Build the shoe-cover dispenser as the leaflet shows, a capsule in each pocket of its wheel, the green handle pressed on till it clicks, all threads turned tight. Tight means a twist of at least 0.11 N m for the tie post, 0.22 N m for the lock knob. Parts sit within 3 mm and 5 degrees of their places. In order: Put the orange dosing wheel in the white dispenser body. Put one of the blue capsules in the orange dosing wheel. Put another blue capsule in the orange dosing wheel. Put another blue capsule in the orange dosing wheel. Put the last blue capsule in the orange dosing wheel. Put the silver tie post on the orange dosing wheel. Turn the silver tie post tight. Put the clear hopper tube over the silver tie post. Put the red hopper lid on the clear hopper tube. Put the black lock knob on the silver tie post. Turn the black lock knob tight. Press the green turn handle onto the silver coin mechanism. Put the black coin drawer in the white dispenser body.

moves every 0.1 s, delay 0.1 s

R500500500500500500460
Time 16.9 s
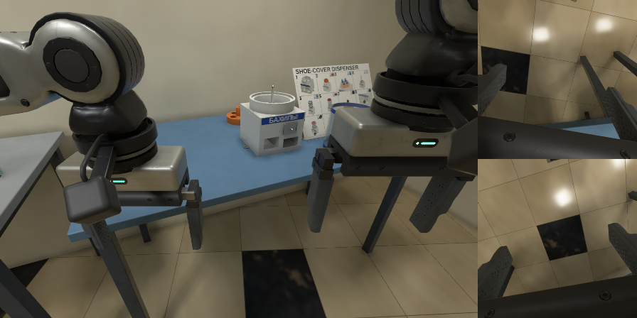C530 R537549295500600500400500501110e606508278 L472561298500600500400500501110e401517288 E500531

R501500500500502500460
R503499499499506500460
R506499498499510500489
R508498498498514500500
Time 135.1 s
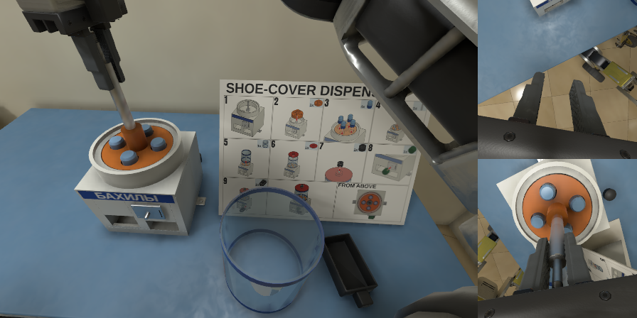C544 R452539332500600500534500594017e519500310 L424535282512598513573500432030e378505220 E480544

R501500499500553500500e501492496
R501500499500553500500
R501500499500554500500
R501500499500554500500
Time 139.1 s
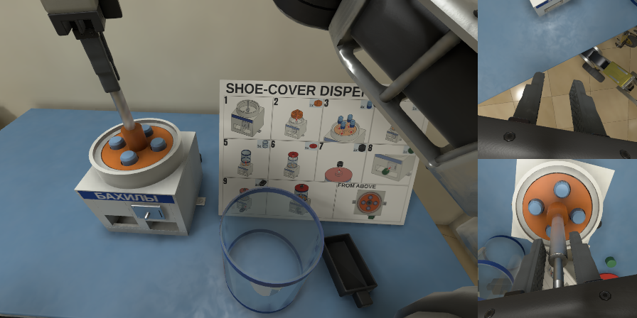C544 R452539331500600500454500589028e519502311 L424535282512598513573500432030e378505220 E480544

R500500500499446500500e500501500
R500500500499446500500
R500499500500447500500
R500500500500448500500
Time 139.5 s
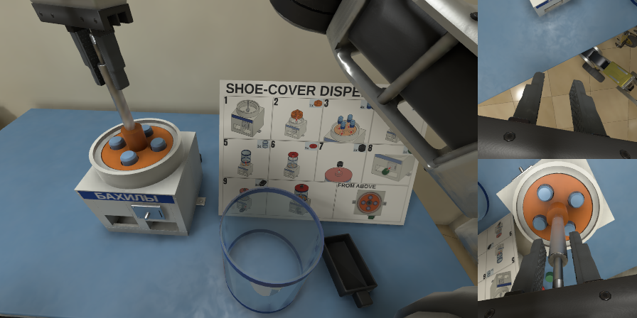C544 R452539331500600500405500530028e519503311 L424535282512598513573500432030e378505220 E480544

R500500500500464500500
R500500500500485500500
R500500500500497500500
R500500500500500500493
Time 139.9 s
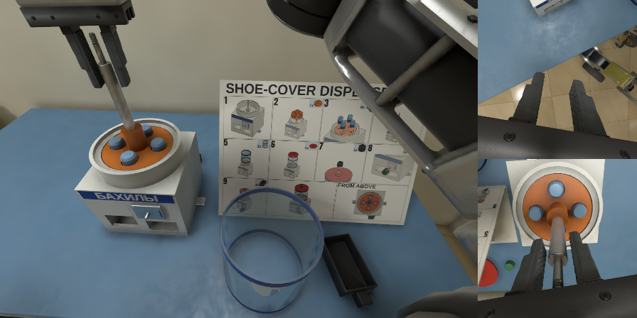C544 R452539331500600500401500489028e519504312 L424535282512598513573500432030e378505220 E480544

hold
R500500500500500500493
hold
R500500500500500500493
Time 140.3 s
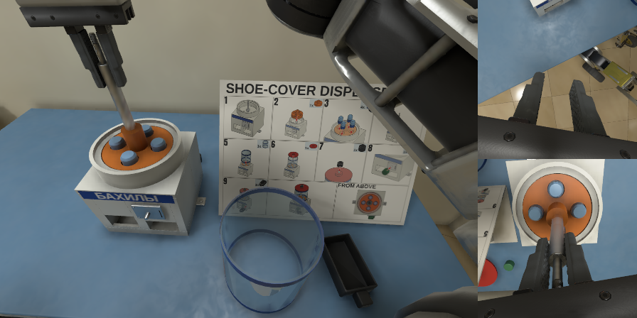C544 R452539331500600500401500489017e519504312 L424535282512598513573500432030e378505220 E480544

hold
R500500500500502500493
R500500500500518500500
R500500500500538500500
R500500500500550500500
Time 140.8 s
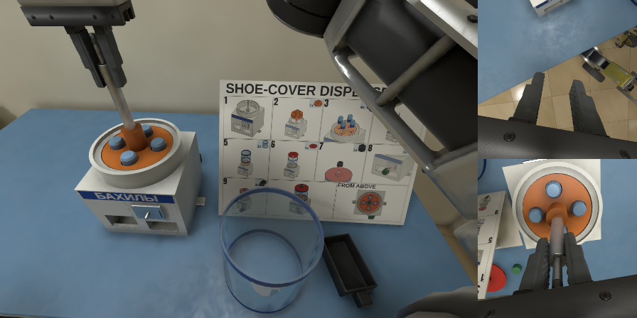C544 R452539331500600500400500506017e519503312 L424535282512598513573500432030e378505220 E480544

R501500500500553500500
R501500500500554500500
R500500500500554500500
R500500500500554500500
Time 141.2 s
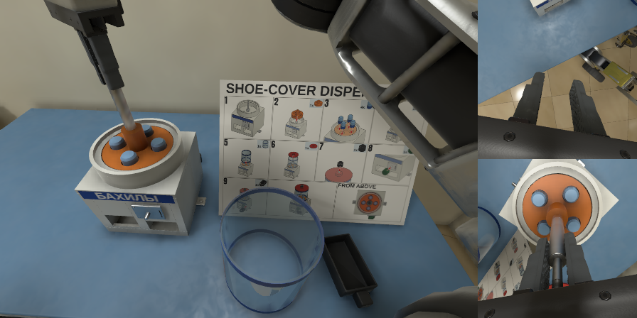C544 R452539331500600500433500575017e519502311 L424535282512598513573500432030e378505220 E480544

R501500500500553500500
R501500500500553500500
R501500500500554500500e500493497
R501500500500554500500
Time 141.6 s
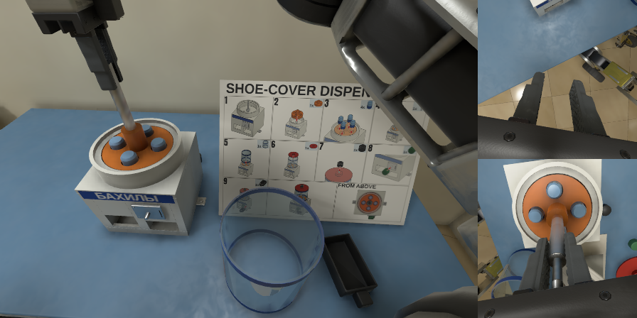C544 R452539331500600500505500600017e519501311 L424535282512598513573500432030e378505220 E480544

R501500500500554500500
R501500500500554500500
R501500500500553500500
R501500499500553500500
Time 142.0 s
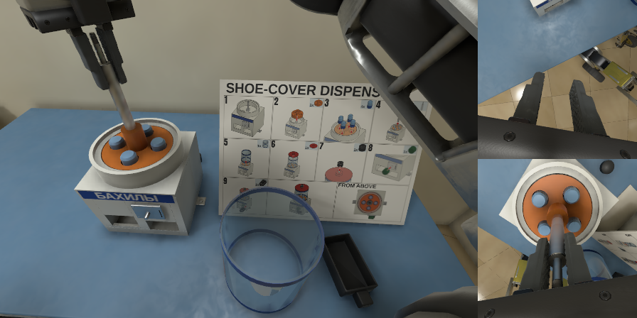C544 R452539332500600500575500567017e519498310 L424535282512598513573500432030e378505220 E480544

R500500499500554500500
R500500499499554500500
R500501499499553500500
R500501499500553500500e500492495
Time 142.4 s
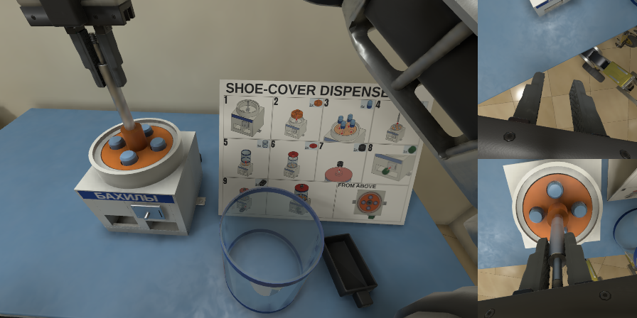C544 R452539332500600500600500494017e519497308 L424535282512598513573500432030e378505220 E480544

R500501499500554500500
R500501500500554500500
R500501500500554500500
R501501501500554500500
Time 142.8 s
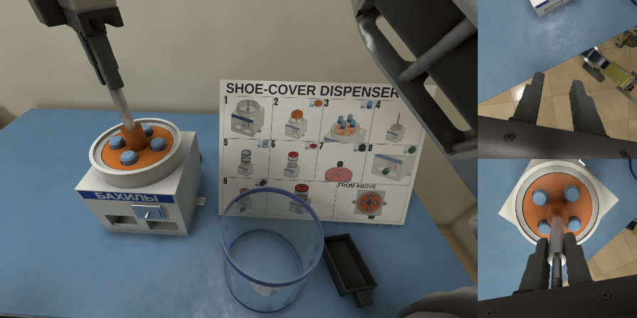C544 R452539331500600500567500426018e519494307 L424535282512598513573500432030e378505220 E480544

R501500500500553500500
R501500500500537500500
R500500499500516500500
hold
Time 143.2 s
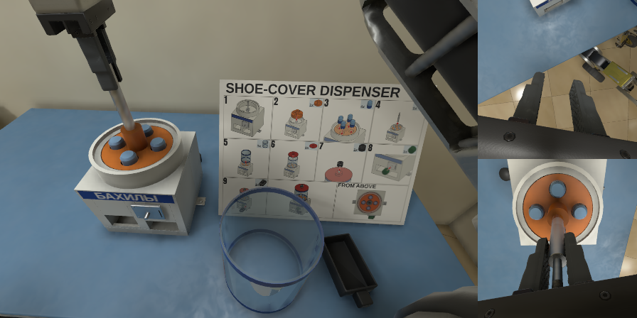C544 R452539331500600500512500401017e519492305 L424535282512598513573500432030e378505220 E480544

R500500500
hold
R500500500500501500517
hold
hold
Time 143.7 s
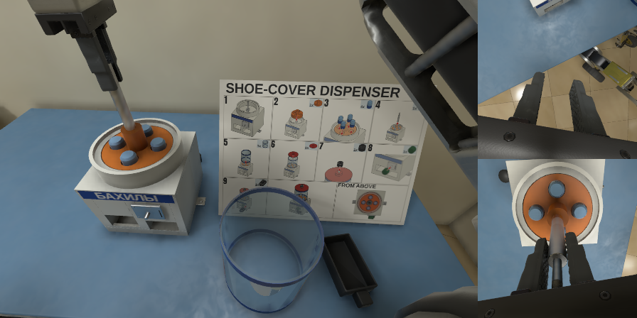C544 R452539331500600500511500401034e518492305 L424535282512598513573500432030e378505220 E480544

R500500500
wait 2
R500500500500479500500
R500500500500458500500
R500500500500450500500
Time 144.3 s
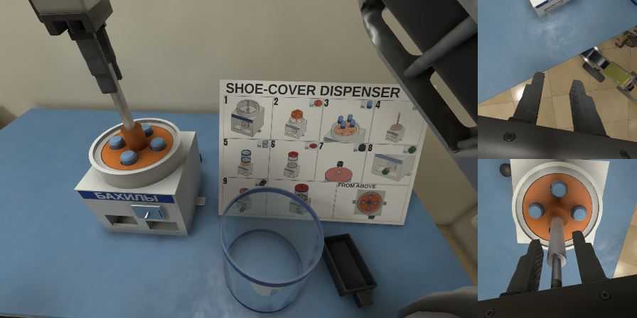C544 R452539331500600500531500405034e519492305 L424535282512598513573500432030e378505220 E480544

R500500500500450500500
R500500500500449500500
R500500500500449500500
R500500500500449500500
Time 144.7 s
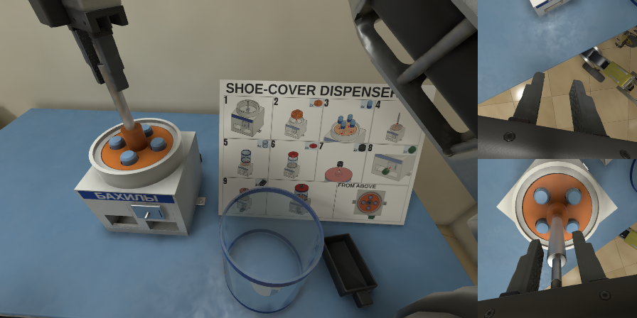C544 R452539331500600500587500451034e519495307 L424535282512598513573500432030e378505220 E480544

R500501500500449500500
R500500500500449500500
R500500500500450500500 L501500500
R500500500500450500500 L509502502500498500500
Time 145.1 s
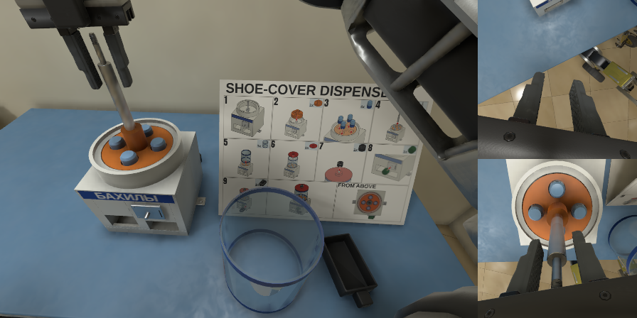C544 R452539331500600500595500532034e519498309 L424535282512598513573500432030e378505220 E480544

R500499500500453500500 L519504504499496501500
R500491500500470500500 L531509506498494502500
R500482500500488500500 L540513508498493502500
R500471500 L544519508498492501500
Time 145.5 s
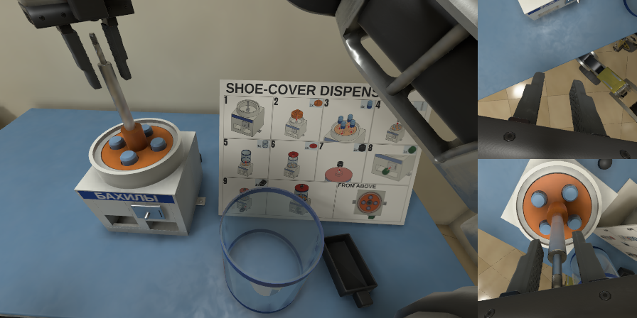C544 R452535331500600500571500570034e518498308 L436538285508599512578501438030e381500229 E480544

R500466500 L545522508498491501500e521481534
R500464500500499502500 L546524509497491501500e526480536
R501466501499497505500 L546523509497491501500
R505475507497494509500 L546523509498490501500
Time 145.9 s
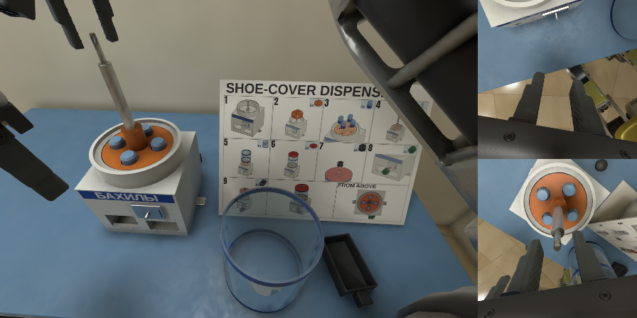C544 R452521332497600499570503572034e514493303 L455548288505600508586500449030e392492244 E480544

R510485514496491511496 L546522509498490501500
R517498520494490512500 L548521510497491501500
R522507521493489512500 L548520510497492501500
R524511518492489512500e539511524 L547520509498492501500
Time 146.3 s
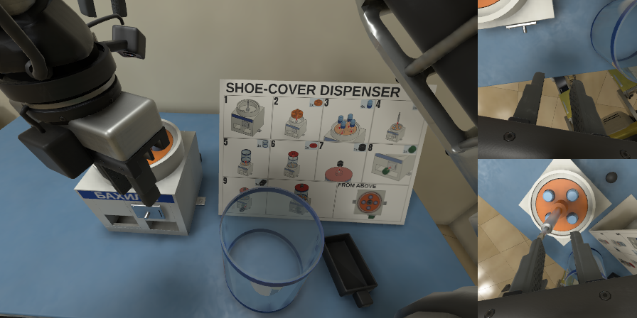C544 R459518339481598490557520580030e525494310 L475557292502600505592500461030e409488261 E480544

R524512514491489511500 L545519508498492500500
R523515510491489510500 L538518507498492500500
R522518508491488510500 L529518506498492500500
R523522506491488509500 L517516503499494500500e521502510
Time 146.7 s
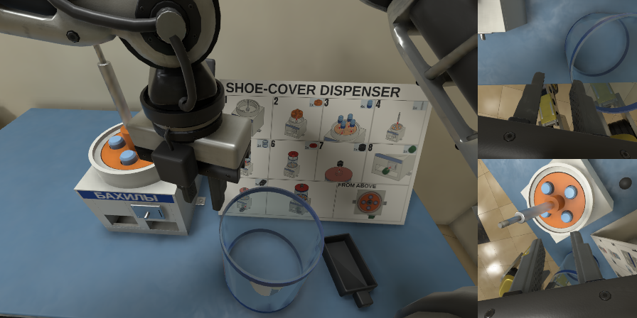C544 R467523343470592475541536584030e536499316 L490564295500600502596500470030e423489270 E480544

R523523506491489509500 L508512501499495500500
R522520507492491507500 L503506500
R519514507493492506500
R514509506495494504500 L499500500
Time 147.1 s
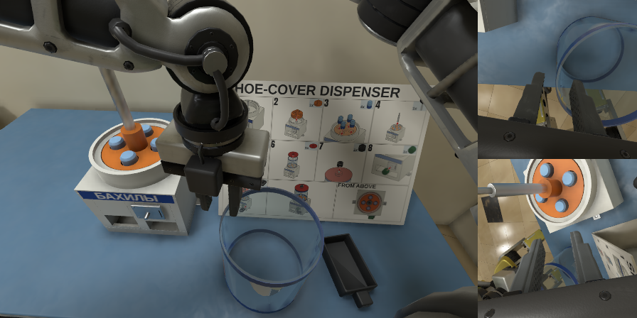C544 R477532346464584460523550584030e546509322 L494568295500600500597500476030e429490273 E480544

R510505505496496502500
R505502503498498501500
hold
hold
